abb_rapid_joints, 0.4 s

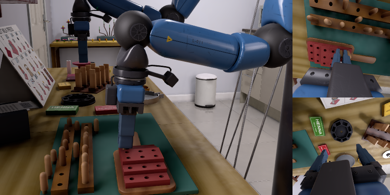R joints 5 27 87 0 -114 -5, 582 -261 165, 0 0 -100, 0 -100 0, 94. L joints 6 8 96 1 -98 -8, 500 259 60, 9 0 -100, -2 -100 0, 11. Torso joints 716. Base. Camera 569 869 316, -18 -95 -26, -98 18 0
T_ROB_R: MoveAbsJ [5.2,27.2,86.7,0.0,-113.9,-5.2], vmax, fine, tool0;
T_ROB_R: g_MoveTo 94.0;
T_ROB_L: MoveAbsJ [6.3,7.6,95.8,0.8,-98.4,-7.5], vmax, fine, tool0;
T_ROB_L: g_MoveTo 11.1;
Set_torso [715.9];
Set_base [0.0,0.0,0.0];

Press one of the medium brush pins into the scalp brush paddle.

T_ROB_R: MoveAbsJ [5.2,27.3,86.6,0.0,-113.9,-5.2], vmax, fine, tool0;
T_ROB_L: MoveAbsJ [6.4,7.8,96.2,0.7,-99.1,-7.6], vmax, fine, tool0;
T_ROB_L: g_MoveTo 0.1;
Set_base [0.0,0.1,0.0];
